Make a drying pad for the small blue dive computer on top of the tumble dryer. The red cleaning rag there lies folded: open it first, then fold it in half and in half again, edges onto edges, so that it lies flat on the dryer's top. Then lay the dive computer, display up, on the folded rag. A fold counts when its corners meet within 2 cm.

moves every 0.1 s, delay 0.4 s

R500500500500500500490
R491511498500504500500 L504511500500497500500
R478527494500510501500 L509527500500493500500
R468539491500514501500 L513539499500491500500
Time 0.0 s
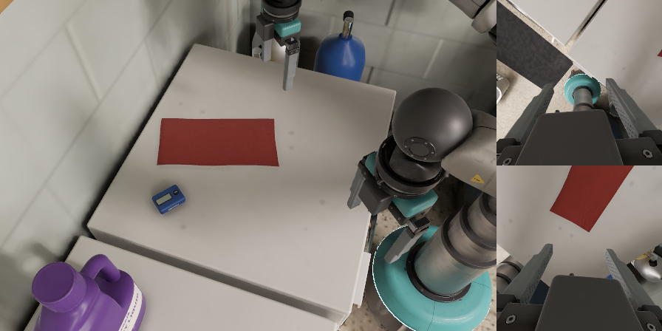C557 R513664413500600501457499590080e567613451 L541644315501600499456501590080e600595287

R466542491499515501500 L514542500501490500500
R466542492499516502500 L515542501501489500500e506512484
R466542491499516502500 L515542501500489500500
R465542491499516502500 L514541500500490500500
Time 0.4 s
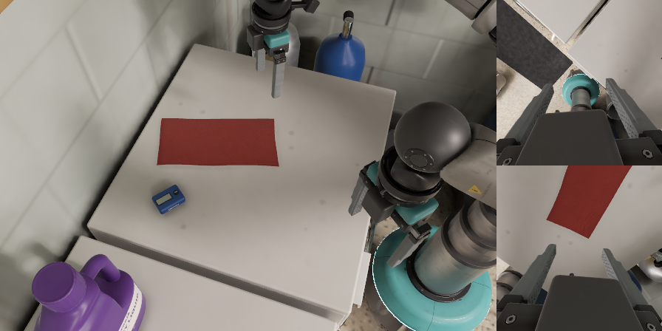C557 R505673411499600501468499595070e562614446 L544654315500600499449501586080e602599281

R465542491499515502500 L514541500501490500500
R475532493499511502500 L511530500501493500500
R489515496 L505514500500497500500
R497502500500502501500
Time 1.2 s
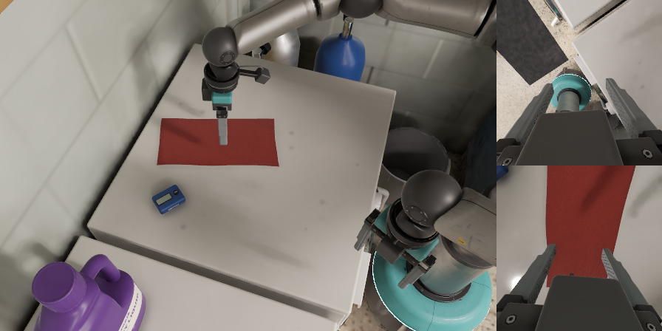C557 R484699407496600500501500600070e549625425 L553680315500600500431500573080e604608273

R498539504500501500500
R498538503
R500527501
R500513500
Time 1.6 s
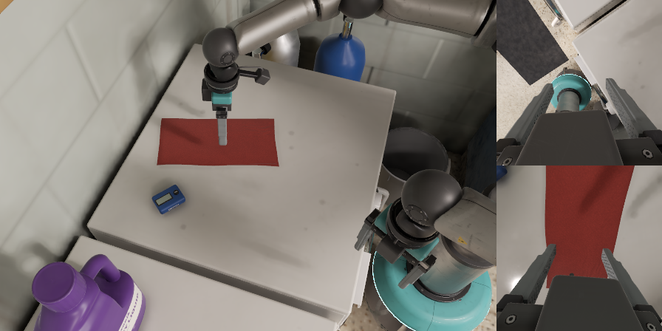C557 R484703407496600500501500600070e549626424 L553680315500600500431500573080e604608273

R501512500
hold
hold
R502511500
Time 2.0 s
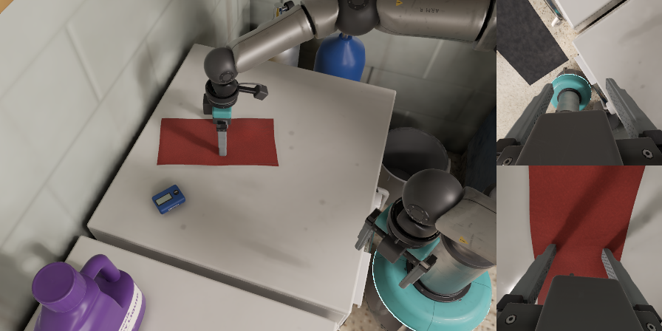C557 R483712408496600500502500600070e548632420 L554680315500600500432500573080e604608273

R505508499500499499500
R510505497
R523504492500497498500
R534504489500496497500
R538504487500494497500
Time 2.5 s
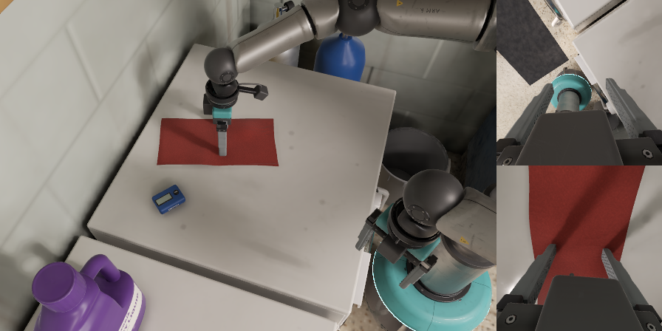C557 R483712408496600500502500600070e548632420 L553680315500600500432500573080e604608273

R539504486500493497500e508489520 Le500500500
R538504484501491498500
R537504483501489498500
R536504482500487499500
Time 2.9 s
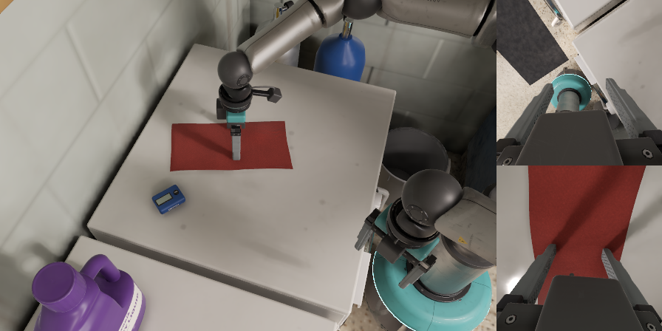C557 R494712403498600500496500600070e552628431 L553680315500600500432500573080e604608273

R536504481500486499500
R535504479501484499500
R533504477501482499500
R529504476501481499500
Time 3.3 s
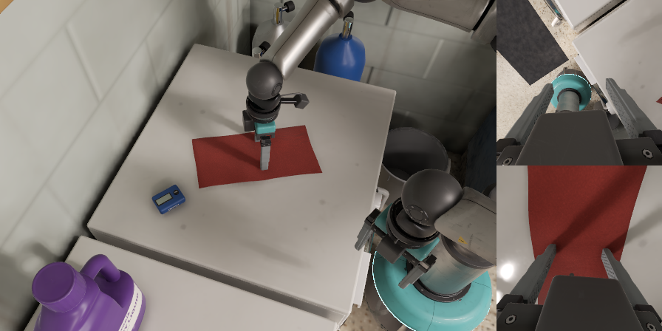C557 R509712395499600500481500598070e555624436 L553680315500600500432500573080e604608273

R527504476501481499500e494496488
R525504475501481499500
R523504475500482499500
R521504474500481499500
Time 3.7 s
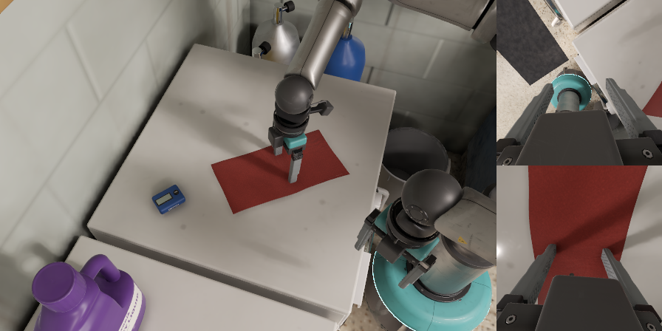C557 R521712385499600500458500591070e555624436 L553680315500600500432500573080e604608273

R519504474501481500500
R517504473501481500500
R516504472500481500500
R515504473500481500500
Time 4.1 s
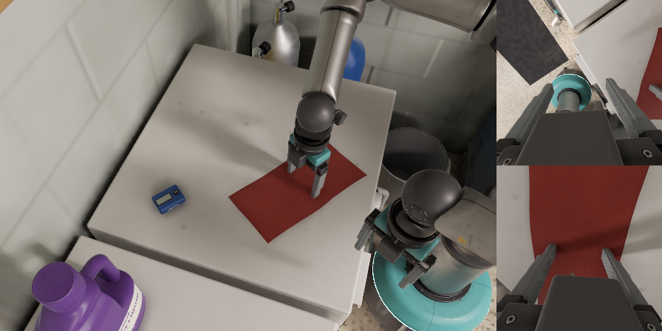C557 R530712374500600499435500576070e552622431 L553680315500600500432500573080e604608273

R513504472500481500500e493498474
R512504471500481500500
R511504473500483500500
R508504483500489500500
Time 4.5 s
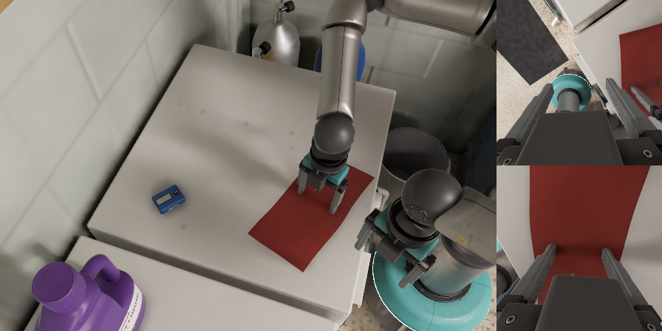C557 R536712363500600500417500556070e548623422 L553680315500600500432500573080e604608273

hold
hold
hold
R501494500500500500495 L499499509504495503480
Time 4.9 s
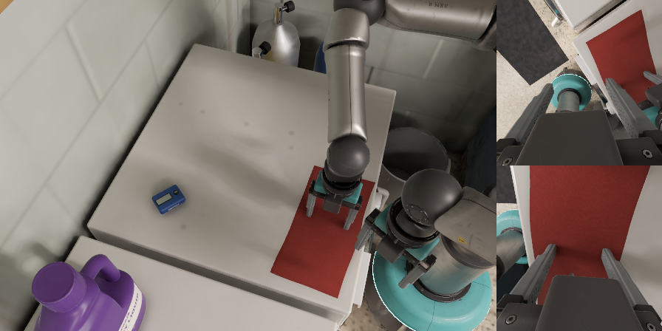C557 R539712353500600500407500536070e546622412 L553680315500600500432500573080e604608273

R501483500 L497497519509491506500
R501476502500502500500 L497497523511489507500e506499494
R504477504501504500500 L498498524511489506500
R509482509501508500500 L497502523511489506500
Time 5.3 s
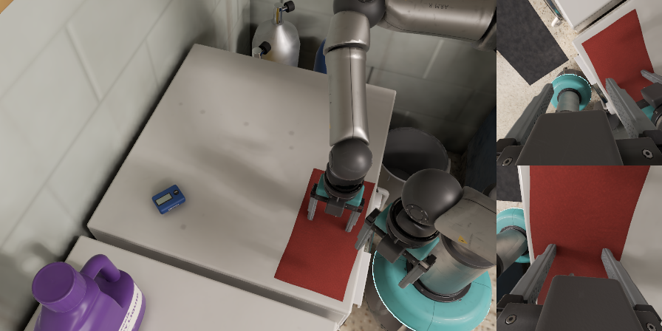C557 R540711352500600500406500535069e546622412 L553680317498600502430498571075e605608273

R514488513500512500500 L497505521511490505500
R517494516500516500500 L498508518510492504500
R517498517500517500500 L498509515508494503500
R517500517501517500500e505495516 L498509512507494503500
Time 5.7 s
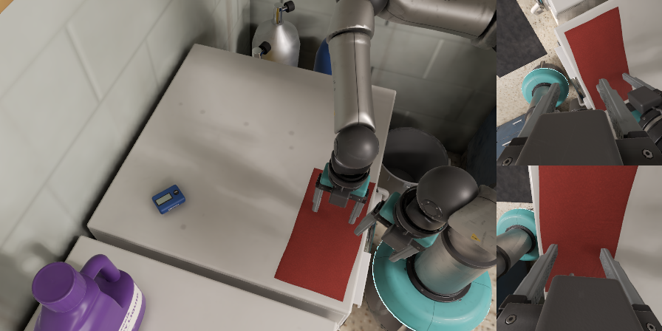C557 R541703353500600500408500539065e547618414 L552679326489598515421482559060e606608271

R517500517501517500500 L499509513507494503500
R518499517500517500500 L499509513507494503500
R518500517500517500500 L499510513507495502500
R518501517500517500500 L498509513508495502500
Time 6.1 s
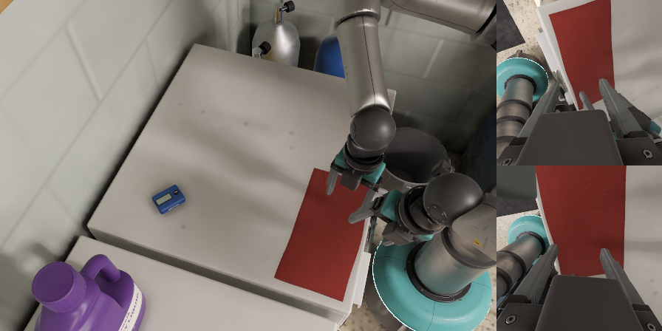C557 R549701361500600500421500562065e550616423 L551683333480594527416469545060e607613269

R518501517501516499500 L498509513508494502500
R518500517501517499500 L498509512508494502500
R516500516500516500500 L499509512507495502500
R511500510500510500500 L499505507e500503499
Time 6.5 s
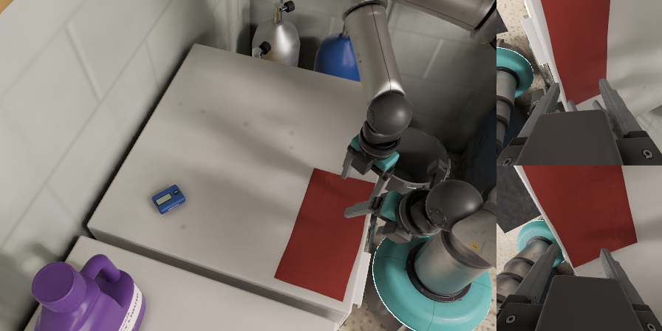C557 R557701368499600500439500579065e552616430 L550687339474590535414462534060e607617267

L500502503501499501500e499499501
Le500498500
hold
R500502500
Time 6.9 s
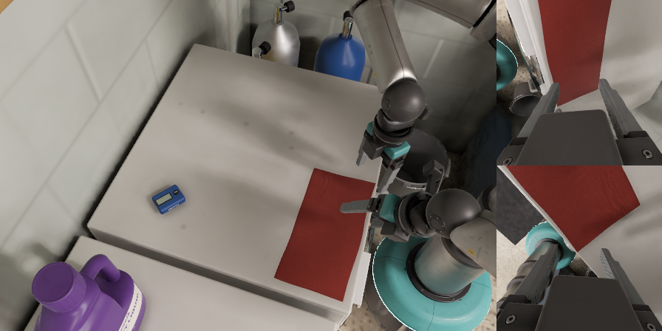C557 R563701374500600500457500590065e555617436 L550690344470586541413458525060e607621267

R499514499
R499526498e495518494
R499527498e495518494
R500520499e497513496
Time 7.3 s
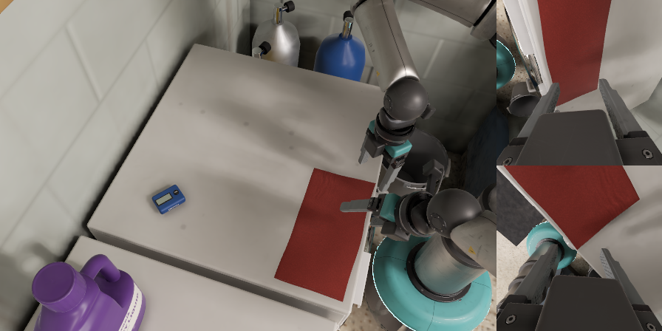C557 R564701374500600500457500591065e555617436 L550690344469586541413457524060e607621267

R500515499
R500513500
hold
R500506500
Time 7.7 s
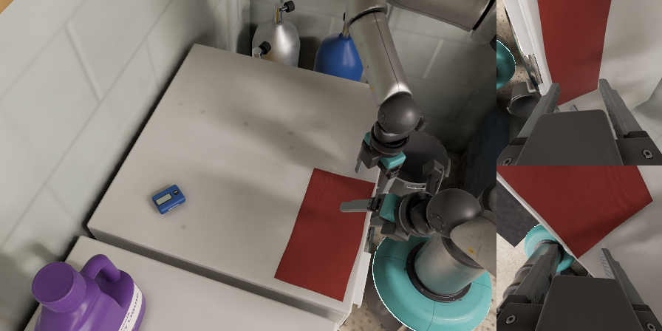C557 R563711373500600500457500590065e553624434 L550690344469586541413457524060e607621267

hold
hold
R500502500
R499499500
R500498500
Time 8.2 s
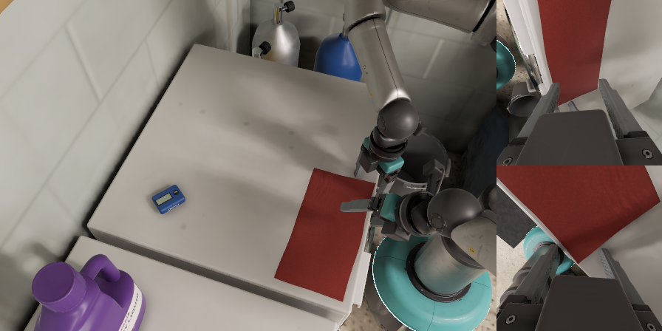C557 R563713373499600500457500590065e553625433 L550690344469586541413457524060e607621267

hold
R500499500
hold
hold
hold
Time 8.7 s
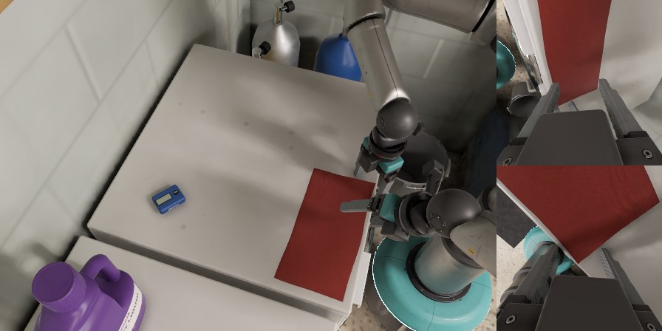C557 R563712373500600500457500590065e553625433 L550690344469586541413457524060e607621267

hold
R500499500
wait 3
R500500500500501500460
R500500500500501500460
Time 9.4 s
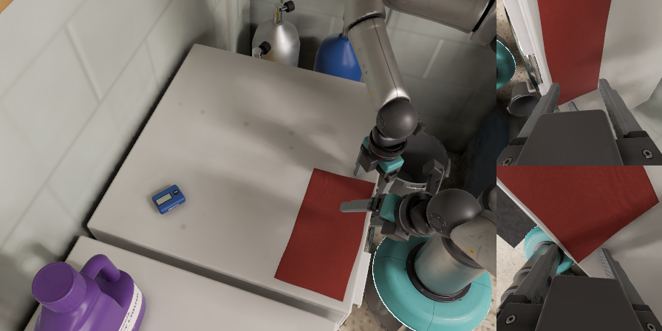C557 R563712373500600500457500590065e553625434 L550690344469586541413457524060e607621267

R500500500500500500460
R500500500500500500460
R500500500500500500490
R500500500500500500490
R500500500500500500490
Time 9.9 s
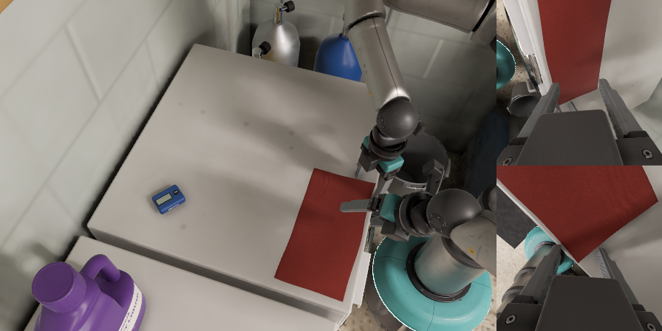C557 R563712373500600500458500591052e553625434 L550690344469586541413457524060e607621267

R500500500500500500490
R500500500500500500490
R500500500500500500490
R500500500500500500491
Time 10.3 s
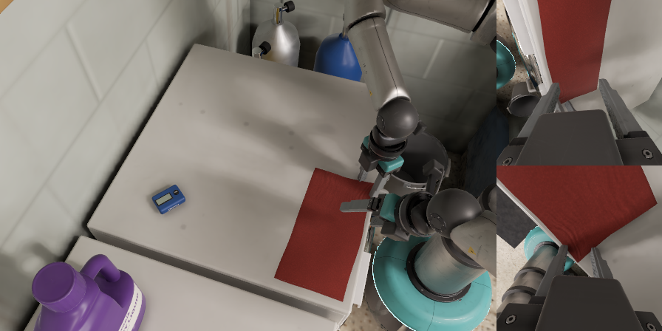C557 R563712373500600500458500591027e553625434 L550690344469586541413457524060e607621267

R500500500500500500492
hold
R500501500500500500495
hold
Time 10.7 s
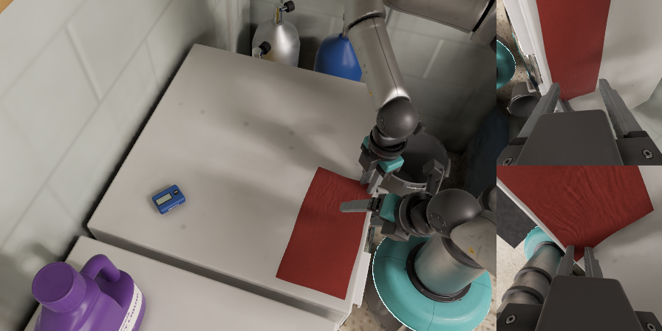C557 R563712373500600500458500591011e553625434 L550690344469586541413457524060e607621267

hold
hold
hold
hold
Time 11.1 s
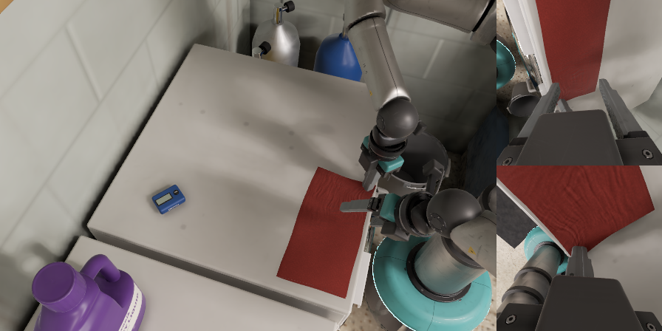C557 R563712373500600500458500591000e553625434 L550690344469586541413457524060e607621267

hold
R499493501
R499486501
R498482500
R499483500
R499490500
hold
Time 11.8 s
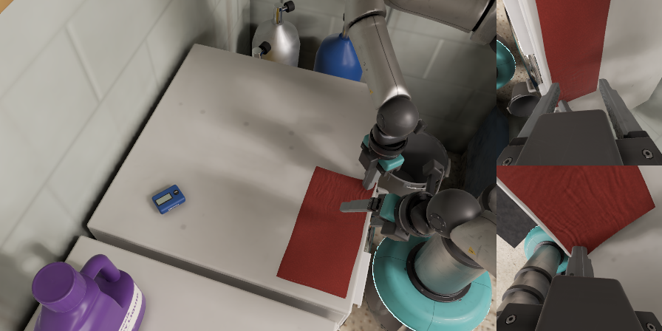C557 R563709373500600500458500591000e554623435 L550690344469586541413457524060e607621267

R500500501
hold
R500500500500500500540
R500500500500500500540
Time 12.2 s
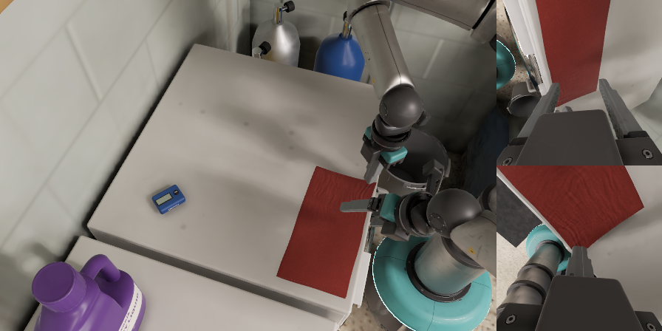C557 R563704373500600500458500591000e554622436 L550690344469586541413457524060e607621267

R500500500500500500540
R500500500500500500540
R500500500500500500540
R500500500500500500540
R500500500500500500535
